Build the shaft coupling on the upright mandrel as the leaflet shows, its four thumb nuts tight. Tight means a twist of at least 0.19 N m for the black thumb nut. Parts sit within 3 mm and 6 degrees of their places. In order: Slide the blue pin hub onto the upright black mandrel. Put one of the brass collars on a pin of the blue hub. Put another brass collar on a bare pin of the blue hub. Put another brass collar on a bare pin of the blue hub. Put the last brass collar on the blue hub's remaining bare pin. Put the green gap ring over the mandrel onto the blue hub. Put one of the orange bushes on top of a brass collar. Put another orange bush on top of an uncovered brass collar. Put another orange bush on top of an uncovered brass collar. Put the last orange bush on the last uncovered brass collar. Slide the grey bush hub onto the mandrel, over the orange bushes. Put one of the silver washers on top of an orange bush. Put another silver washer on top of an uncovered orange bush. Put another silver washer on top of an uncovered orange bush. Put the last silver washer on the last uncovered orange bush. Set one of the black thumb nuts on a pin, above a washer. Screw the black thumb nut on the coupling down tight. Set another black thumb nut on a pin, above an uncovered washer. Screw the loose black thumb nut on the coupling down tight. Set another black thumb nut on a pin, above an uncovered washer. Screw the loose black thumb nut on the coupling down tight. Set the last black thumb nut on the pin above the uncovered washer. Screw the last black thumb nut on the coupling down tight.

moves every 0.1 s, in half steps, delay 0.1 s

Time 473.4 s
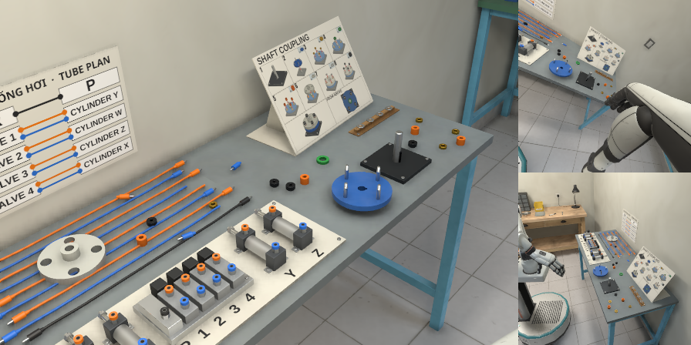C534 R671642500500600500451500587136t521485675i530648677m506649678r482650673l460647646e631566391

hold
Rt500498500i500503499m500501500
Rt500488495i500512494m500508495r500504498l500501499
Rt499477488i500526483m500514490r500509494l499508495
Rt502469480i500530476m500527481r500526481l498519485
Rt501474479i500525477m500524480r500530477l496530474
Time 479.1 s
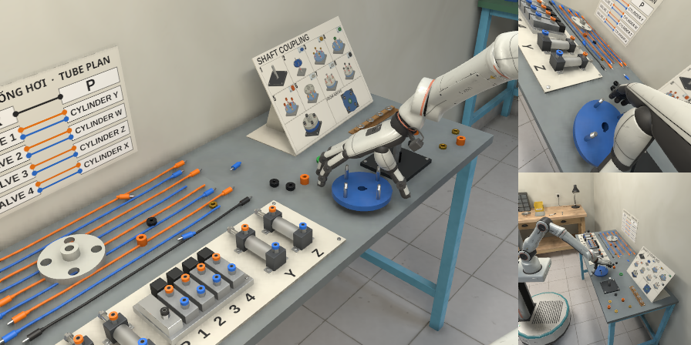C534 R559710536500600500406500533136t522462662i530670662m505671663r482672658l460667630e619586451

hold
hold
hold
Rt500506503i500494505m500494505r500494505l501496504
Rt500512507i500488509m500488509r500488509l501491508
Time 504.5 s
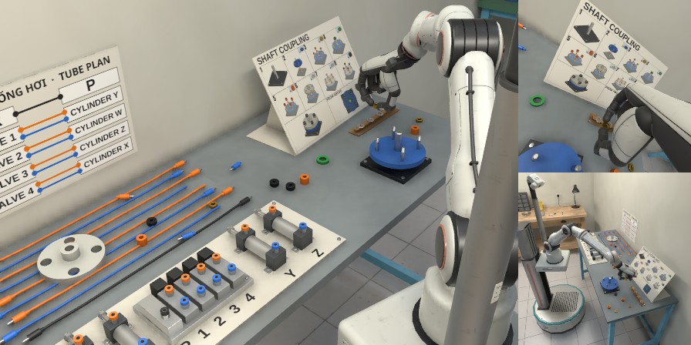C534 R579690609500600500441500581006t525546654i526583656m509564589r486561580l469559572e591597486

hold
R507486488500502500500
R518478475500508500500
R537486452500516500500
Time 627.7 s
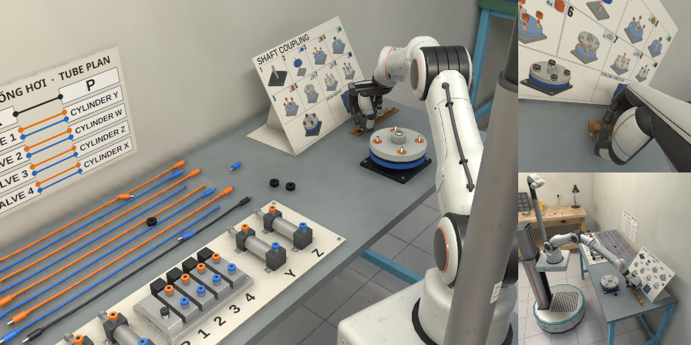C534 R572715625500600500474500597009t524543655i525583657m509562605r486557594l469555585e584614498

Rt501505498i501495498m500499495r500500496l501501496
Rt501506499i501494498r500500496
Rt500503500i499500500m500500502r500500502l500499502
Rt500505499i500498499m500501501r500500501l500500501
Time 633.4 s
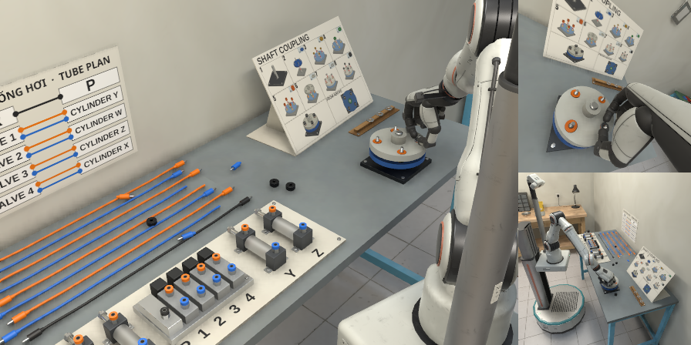C534 R602700576500600500473500596009t524544654i526585656m509563593r485560583l468558575e594578462

R501482498t500493500i499509500m500499504r500499503l501500502
R496464499500498500500i499509500m500499508r501497505l501498504
R484442498500494500500t500497500i499507500m500500509r501498505l501499503
R467428498500488500500i499503500m500500507r500497505l500500502
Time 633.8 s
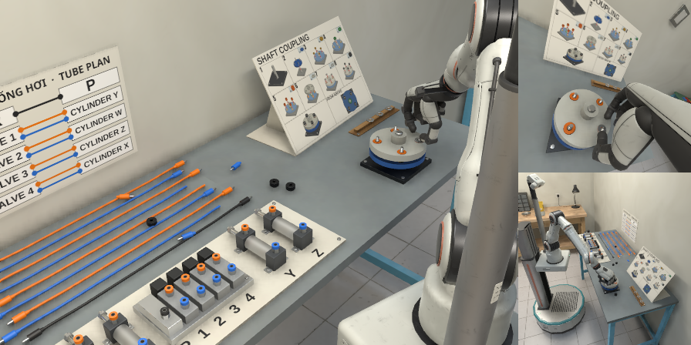C534 R602695576499600500472500596019t524538654i525593656m509561599r486558587l469557578e594577461

R439444499500484500500m500500504r500499504l501500502
R415470500500484500500m500500503l500500502
R402494500500482500500r500500503l500500502
R399504501500480500500r500501502l500500502
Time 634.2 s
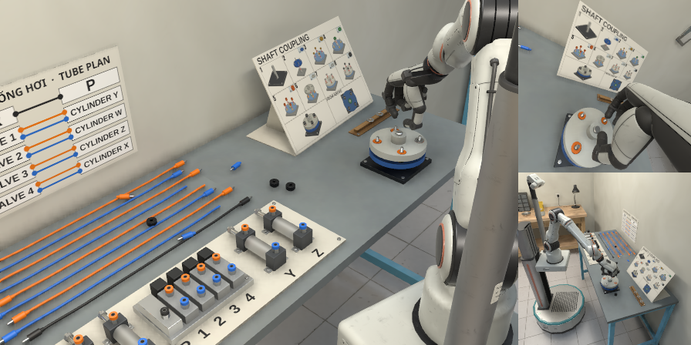C534 R587685576500600500461500592019t524538654i524595656m509562605r486556591l469557581e590575456

R400510499499480502500r500501502l501500502
R400512499499480502500
R399510501501480503500l501499501
R399510501501478503500l500499501
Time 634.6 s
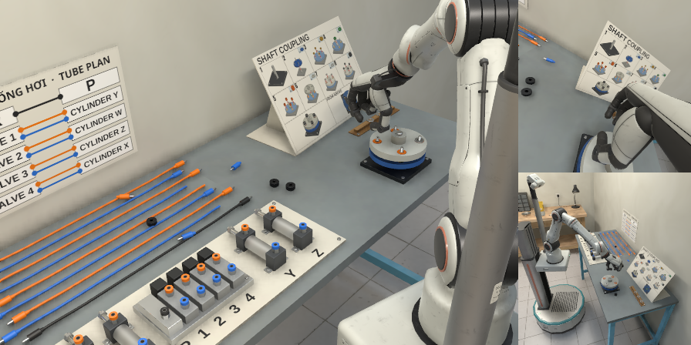C534 R562688577500600500446500584020t524538654i524595656m509562605r486557593l470557583e583576460

R400512499502480501500l500499501
R402510500502482501500l500499501
R400510499501482503500
R402510500501482503500
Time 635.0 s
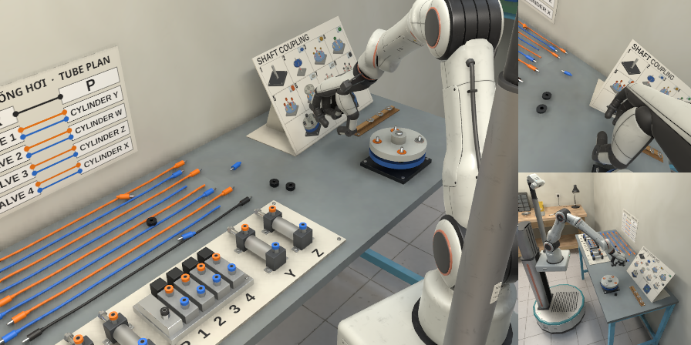C534 R543690577501600500435501576020t524538654i524595656m509562605r486557594l469556584e578578463

R408510500499484502500
R415508500501486503500
R434506499501492503500
R458504499
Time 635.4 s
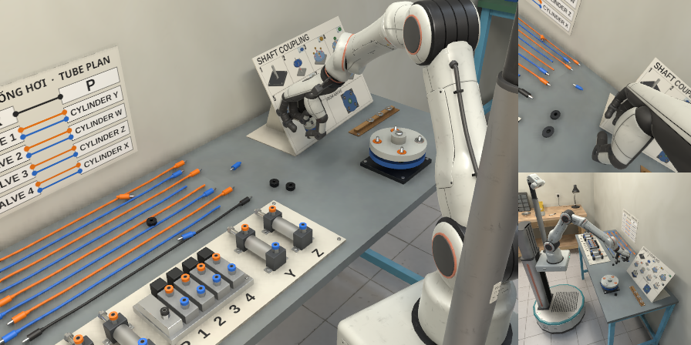C534 R523692578501600500427501568020t524538654i524595656m509562605r486557594l469555584e572582468

R481500499
R496498499
hold
R501498498
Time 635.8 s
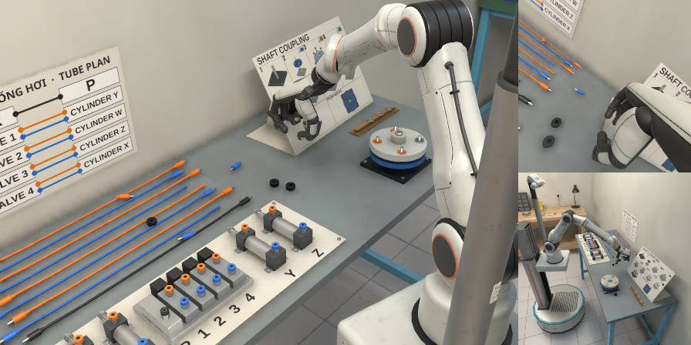C534 R519693578500600500427500568020t524538654i524595656m509562605r486557594l469555584e570583469

hold
hold
R502500501
hold
hold
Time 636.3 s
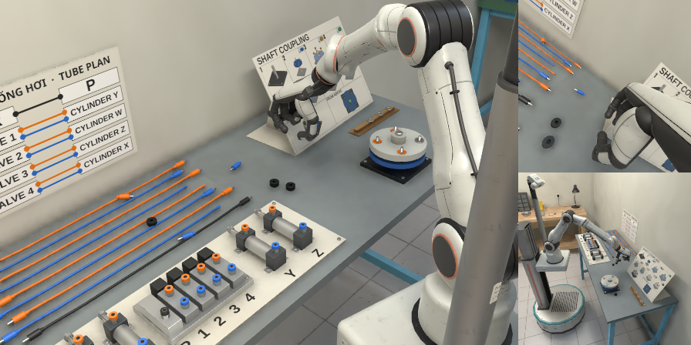C534 R519693578500600500427500568020t524538654i524595656m509562605r486557594l469555584e570583469

hold
hold
B500495500
B501486500
R504498500 B502476500
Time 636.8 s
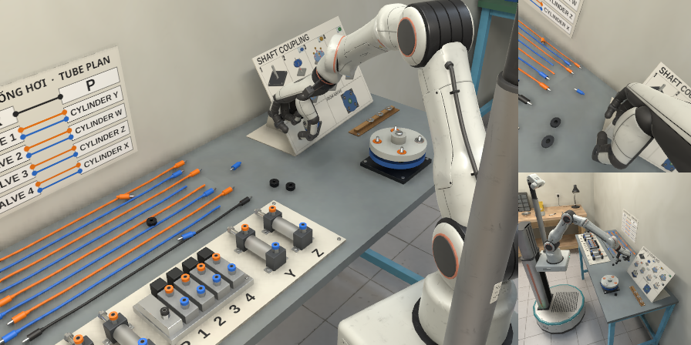C534 R520693579500600500427500568020t524538654i524595656m509562605r486557594l469555584e572583471

B503467500
B504459500
B504452500
B504446500
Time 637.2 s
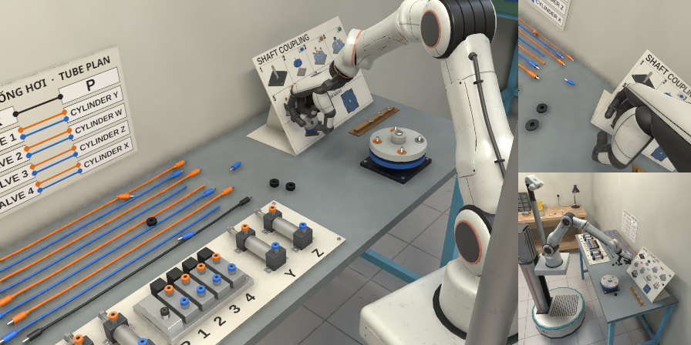C534 R535693589500600500427500568020t524538654i524595656m509562605r486557594l469555584e586583480

B505440500
B506437500
B506435500
B505433500
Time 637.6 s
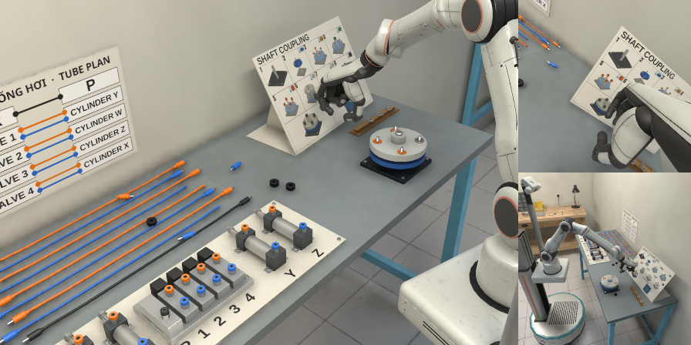C534 R558693605500600500427500568020t524538654i524595656m509562605r486557594l469555584e609583496

B505433500
B505435500
B506439500
B505443500
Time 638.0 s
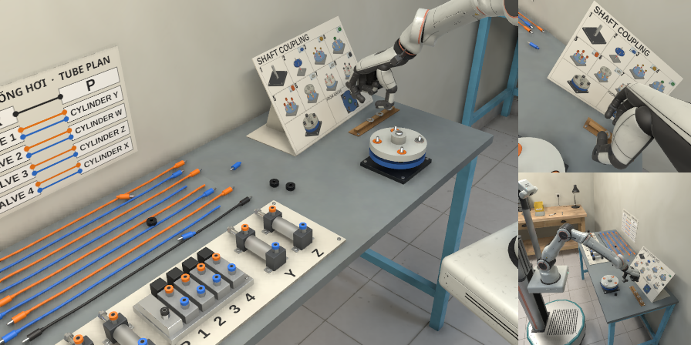C534 R583693621500600500427500568020t524538654i524595656m509562605r486557594l469555584e633583512

B504448500
B504455500
B504462500
B503470500
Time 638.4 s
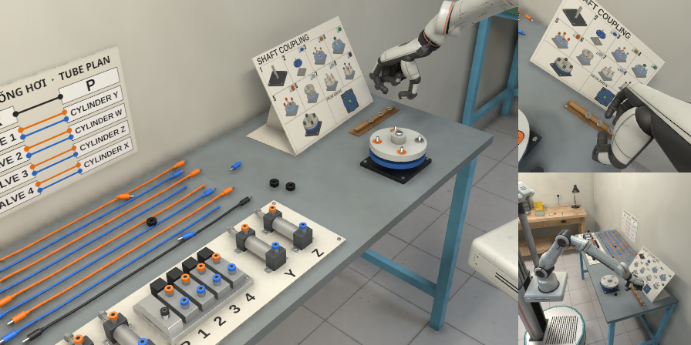C534 R598693632500600500427500568020t524538654i524595656m509562605r486557594l469555584e647583522

B501480500
B501490500
hold
hold
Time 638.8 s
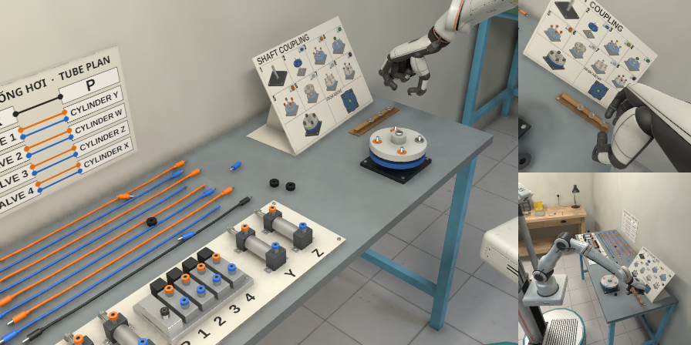C534 R604693636500600500427500568020t524538654i524595656m509562605r486557594l469555584e655583527

hold
hold
hold
R490492498500498500500
R475492497500496500500
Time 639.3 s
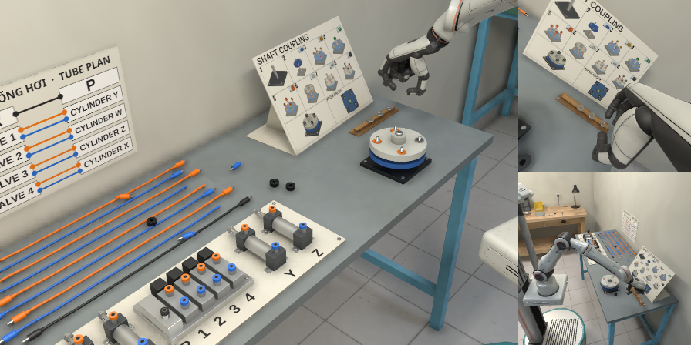C534 R604693636500600500427500568020t524538654i524595656m509562605r486557594l469555584e655583527

R456516499500492500500
R441542499500486500500
R434556499500484500500
R439550499502486501500
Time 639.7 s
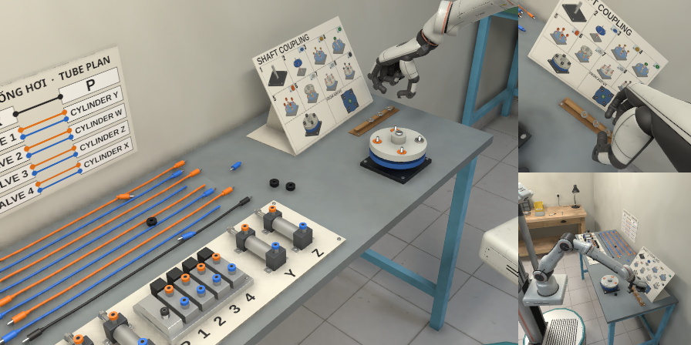C534 R593698636501600499421501562020t524538654i524595656m509562605r486557594l469555584e649589533

R452538497501492503500
R469524497501496503500
R485510499
hold
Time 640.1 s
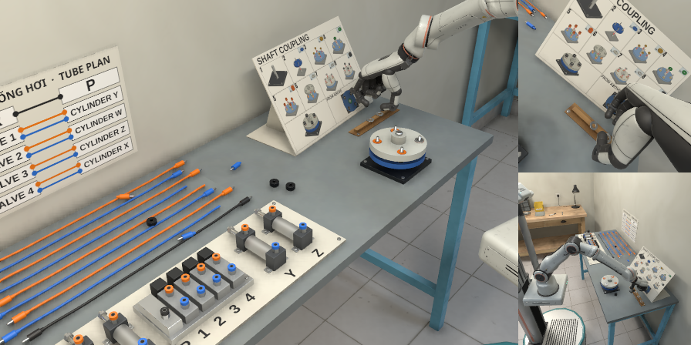C534 R584706636500600499418501557020t524538654i524595656m509562605r486557594l469555584e645593536

hold
R501498498
hold
hold
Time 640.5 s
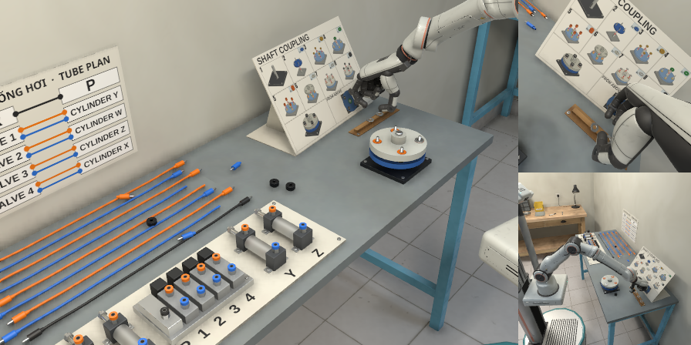C534 R583706636500600500418500557020t524538654i524595656m509562605r486557594l469555584e645593536

R503498499
hold
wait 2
R496510494
R491524490
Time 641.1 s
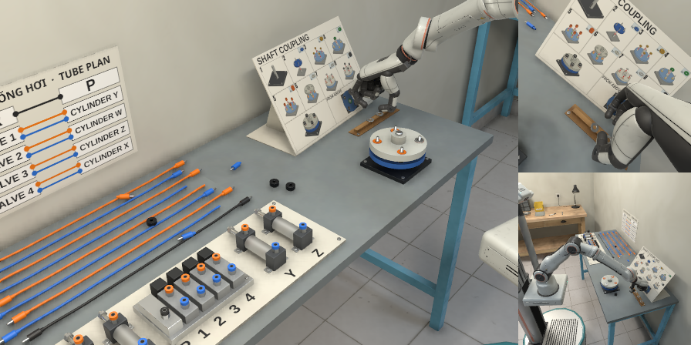C534 R583707636500600500418500557020t524538654i524595656m509562605r486557594l469555584e645593536

R490534488
R493532491
R498524495
R501514498
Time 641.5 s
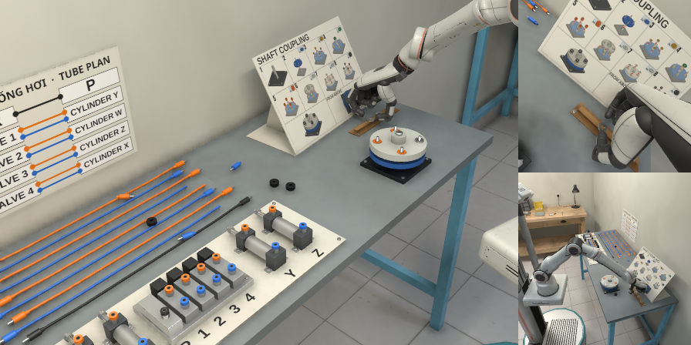C534 R581714634500600500418500557020t524538654i524595656m509562605r486557594l469555584e644595537

R501506498
hold
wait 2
R503498499t500506501i500495501
Rt500511501i501489501
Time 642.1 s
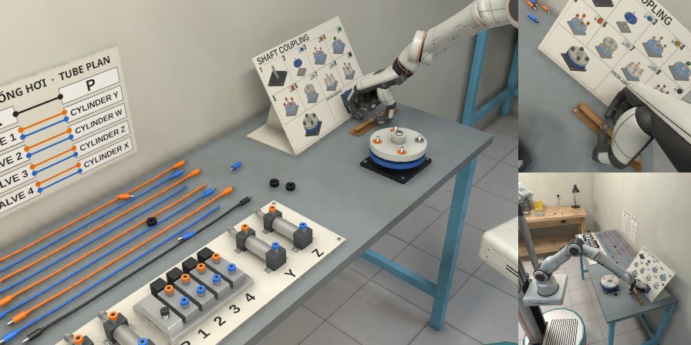C534 R581715634500600500418500557020t524538654i524595656m509562605r486557594l469555584e643596538

Rt500511500i501488500
Rt500508500i501494500
Rt500501500i500498499
Rt501496499i501497498m500500499
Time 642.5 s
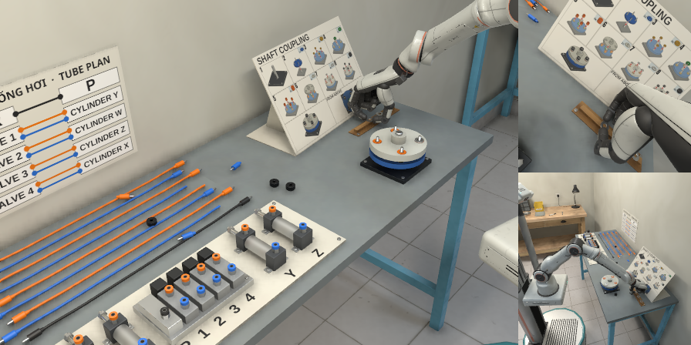C534 R581715634500600500418500557005t524548655i525586658m509562605r486557594l469555584e643596538

Rt501496498i501495497m500500496r500500497l501501497
Rt500501498i501493498m500499495r500500496l501501496
Rt500503499m500500495r500500496
Rt500505499i500495500m500500496r500500496l500501497
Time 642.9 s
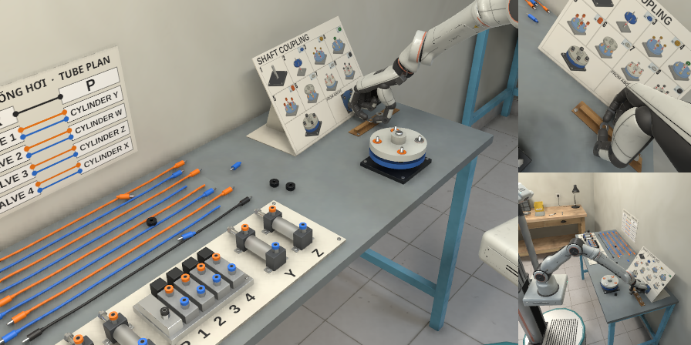C534 R581715634500600500418500557006t524544654i526582656m509561601r486557590l470556581e643596538

Rt501506498i501494498m500500496r500500496l500501497
Rt501507498m500500496r500500496l500501497
Rt501508497i501493497m500500496r500501496l500501497
R501494498t501509497m500500496r500501496l500501497
